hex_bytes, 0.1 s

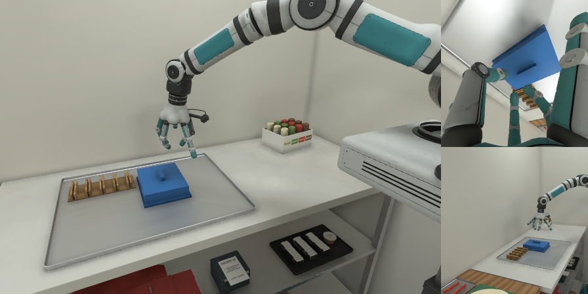R -165 349 859, -17 98 8, -90 -12 -42, 38, tips 0 -30 144, 112 -36 130, 15 20 145, -15 20 145, -112 -37 130. Base. Camera 1375, 0 39 92, 100 0 0

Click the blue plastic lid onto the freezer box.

83289889B7F77F881DBA5800800800800800800800800800800800800800800800800800800
